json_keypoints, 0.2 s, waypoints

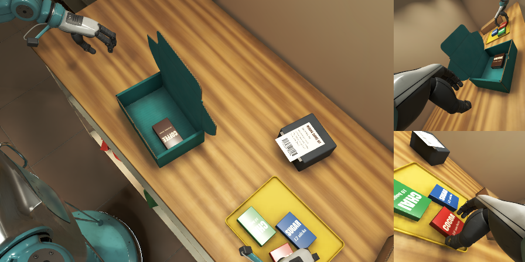R 451 -534 822, 0 0 -100, 95 -32 0, 62, tips 15 9 124, 21 85 125, 4 87 125. L 502 228 953, 17 -19 -97, -66 71 -26, 40, tips 15 -19 125, 21 -74 125, 4 -75 125. Base. Camera 217 -461 1858, 29 31 -90, 71 -71 -2
{"right": {"points": [451.1, -534.9, 941.8, 412.5, -521.2, 821.8, 489.8, -547.6, 821.7], "thumb": [15.4, 9.1, 124.4], "index": [21.4, 84.9, 125.4], "middle": [3.8, 86.6, 125.4]}, "left": {"points": [481.5, 251.7, 1068.4, 482.6, 249.8, 944.7, 522.0, 207.2, 960.3], "thumb": [15.3, -19.1, 124.7], "index": [20.7, -73.7, 125.1], "middle": [4.2, -74.6, 125.4]}, "base": [0.0, 0.0, 0.000]}

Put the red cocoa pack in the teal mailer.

{"right": {"points": [450.9, -535.1, 928.1, 411.3, -521.1, 808.1, 490.6, -548.3, 808.1], "thumb": [15.4, 7.3, 124.5], "index": [21.4, 86.9, 125.4], "middle": [3.8, 86.4, 125.4]}, "left": {"points": [481.6, 251.8, 1068.4, 482.4, 250.0, 944.6, 522.2, 207.1, 960.3], "thumb": [15.5, -19.5, 124.6], "index": [21.0, -73.2, 124.9]}}
